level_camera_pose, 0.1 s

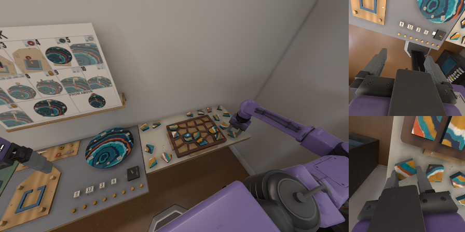R 370 598 429, 0 100 -1, -71 0 70, 45. L -388 319 92, 0 100 0, 90 0 43, 94. Base. Camera 631, 0 72 69, 100 0 0
R593650357500600499429500570045 L403580273500600500590500543094 B500500500

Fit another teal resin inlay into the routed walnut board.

R589643356500600499436500577035
